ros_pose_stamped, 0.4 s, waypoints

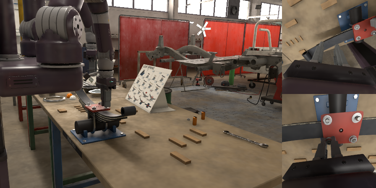R 319 93 152, 0 0 -100, -11 99 0, 16. L 337 297 265, -1 0 -100, -55 -84 0, 32. Base. Camera -115 -913 425, 51 83 -20, 85 -52 2
right_pose: {position: {x: 0.3186, y: 0.0927, z: 0.1516}, orientation: {x: 0.058, y: -0.998, z: 0.001, w: 0.001}}
right_gripper: {position: 0.0161}
left_pose: {position: {x: 0.3370, y: 0.2967, z: 0.2647}, orientation: {x: 0.959, y: -0.285, z: -0.005, w: 0.001}}
left_gripper: {position: 0.0318}
base: {forward: 0.0000, left: 0.0000, turn_left: 0.000}

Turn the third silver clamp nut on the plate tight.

right_pose: {position: {x: 0.3203, y: 0.0928, z: 0.1520}, orientation: {x: -0.380, y: -0.925, z: 0.002, w: 0.001}}
right_gripper: {position: 0.0002}
left_pose: {position: {x: 0.3371, y: 0.2965, z: 0.2647}, orientation: {x: 0.958, y: -0.286, z: -0.006, w: 0.001}}
base: {forward: 0.0001, left: -0.0001, turn_left: 0.000}
